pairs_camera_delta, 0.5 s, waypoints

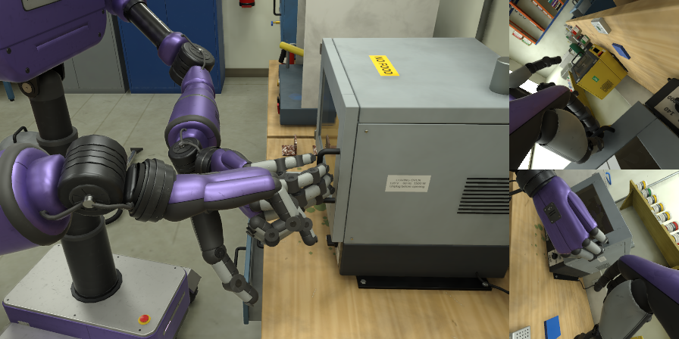R 40 157 753, 54 80 25, 71 -60 37, 81, tips 26 9 218, 26 154 220, 10 77 130, -17 71 116, -37 69 104. L 140 31 921, 98 -16 -11, 1 -54 84, 0, tips 26 -71 216, 36 -90 218, 7 -93 219, -22 -98 213, -48 -93 191. Camera 772, -1 -85 -53

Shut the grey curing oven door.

R: position x=-1 y=-1 z=+0 rotation rx=+0.0 ry=+0.0 rz=+0.0 grip=-1 thumb thumb_x=+0 thumb_y=+0 thumb_z=+0 middle middle_x=+0 middle_y=+0 middle_z=-1 ring ring_x=+0 ring_y=+0 ring_z=+0 little little_x=+1 little_y=+0 little_z=+0 | L: position x=+3 y=+0 z=+0 rotation rx=-0.4 ry=-0.1 rz=+0.4 thumb thumb_x=+3 thumb_y=-22 thumb_z=-7 index index_x=-1 index_y=+10 index_z=-4 middle middle_x=+0 middle_y=+6 middle_z=-3 ring ring_x=+0 ring_y=+5 ring_z=-2 little little_x=+0 little_y=+1 little_z=+0
